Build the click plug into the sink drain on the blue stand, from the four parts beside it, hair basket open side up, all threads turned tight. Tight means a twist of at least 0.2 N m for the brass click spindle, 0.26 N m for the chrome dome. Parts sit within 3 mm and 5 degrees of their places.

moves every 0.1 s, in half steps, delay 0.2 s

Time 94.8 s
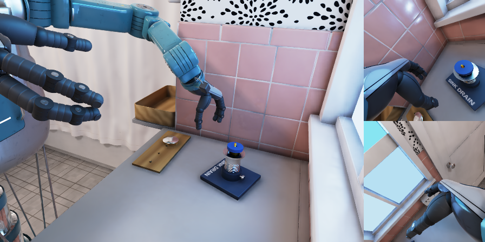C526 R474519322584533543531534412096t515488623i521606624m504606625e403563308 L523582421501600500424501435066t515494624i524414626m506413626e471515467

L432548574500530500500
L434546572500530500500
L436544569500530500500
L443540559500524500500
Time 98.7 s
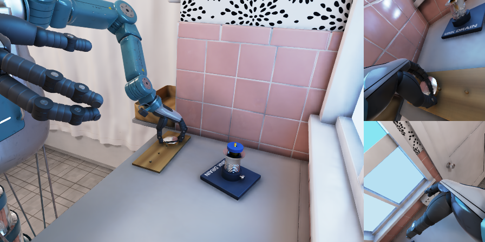C526 R474519322584533543531534411096t515488623i521606624m504606625e403563308 L497613447501600500404501473053t515490624i524422625m506421625e449515489

L504472496500498500500
L511458488500492500500i499507499m500507499
L529448472500482500500
L545448451500470500500e543504469
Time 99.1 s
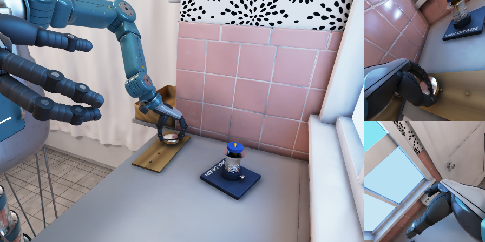C526 R474519322584533543531534411096t515488623i521606624m504606625e403563308 L497609447501600500404501472051t515488624i524422626m506422625e448514490

L557448438500462500500
L562446435500460500500
L561448434500458500500
L561448434501458499500
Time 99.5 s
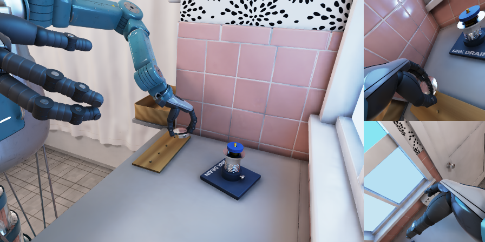C526 R474519322584533542531534411096t515488623i521606624m504606625e403562308 L507598437501600500413501451051t515489624i524422625m507422625e456515484

L561448434501458499500
L562448432500458500500e560498406
L562454432500458500500e555496399
L564464431500458500500e548500389
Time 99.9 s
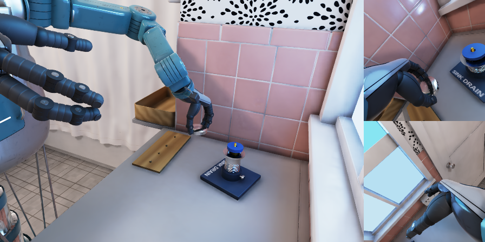C526 R474519322584533542531534411096t515488623i521606624m504606625e403562308 L520587423501600501432501427051t515489624i524422625m507422625e469517469

L565480429500462500500e538506382
L568492429501470499500e527508376
L560502438501476499500e515510380
L548506451500480497500e506508396
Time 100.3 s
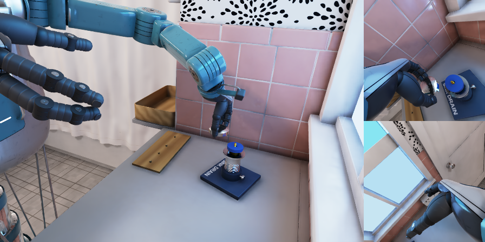C526 R474519322584533542531534411096t515488623i521606624m504606625e403562308 L534581408500600501456500410051t515489624i524423625m507422625e479517446

L531506469500488497500
hold
hold
hold
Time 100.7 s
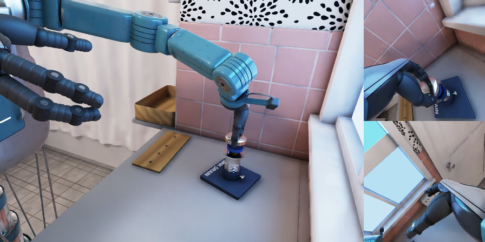C526 R474520322584533542531534411096t515488623i521606624m504606625e403563308 L542582398500600501467501405051t515489624i524423625m507422625e481519424

L501502501
hold
L500500500
hold
